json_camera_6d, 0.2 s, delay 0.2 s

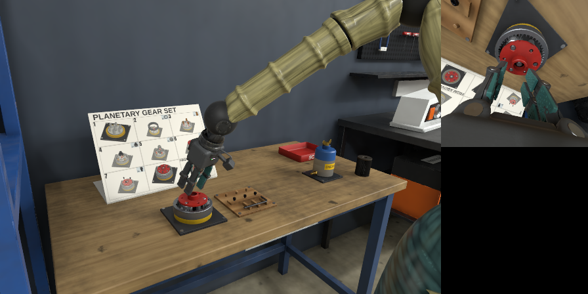R -83 103 865, -37 76 54, -62 23 -75, 39. Base. Camera 473, 3 -95 -31
{"arm": {"position": [-0.083, 0.103, 0.865], "rotation": [0.695, 0.610, -0.381, -0.618, 0.235, -0.750], "gripper": 0.039}, "base": [0.000, 0.000, 0.000]}

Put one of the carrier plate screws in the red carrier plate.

{"arm": {"position": [-0.026, 0.084, 0.902], "rotation": [0.921, 0.325, -0.217, -0.331, 0.356, -0.874], "gripper": 0.018}, "base": [0.000, 0.000, 0.000]}
